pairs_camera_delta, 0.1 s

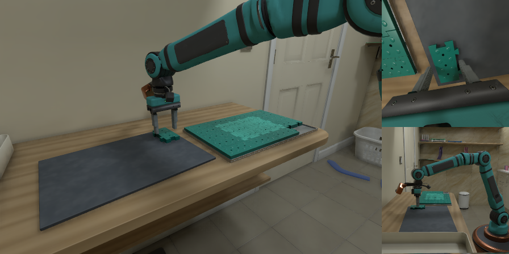R -93 3 755, 2 93 36, -82 23 -53, 65. Camera 316, -2 -93 -36

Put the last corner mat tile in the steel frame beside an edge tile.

position x=+0 y=+11 z=+5
